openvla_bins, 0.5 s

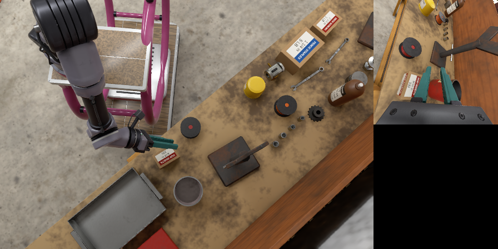R -51 68 1086, 81 16 56, 46 42 -78, 24. Camera 1238, 1 -18 -98

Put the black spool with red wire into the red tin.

111 104 138 83 107 73 75
